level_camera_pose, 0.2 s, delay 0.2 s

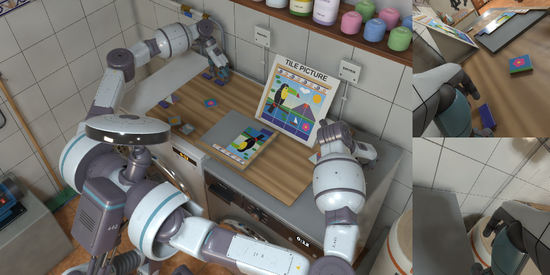R 435 1165 893, 1 100 0, 99 -1 12, 37, tips 23 18 142, 23 97 143, 9 54 93. L -38 1269 1585, 1 100 -1, -68 1 73, 42, tips 21 -15 149, 21 -101 150, 9 -54 93. Base. Camera 1314, -6 73 68, 100 8 0
R609791473501600500599499512037t500500500i500500500m500500500 L491817646501600499432501573042t500500500i500500500m500500500 B500500500

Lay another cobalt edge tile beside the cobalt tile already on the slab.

Rm500500499 L491822646500600500432500573042
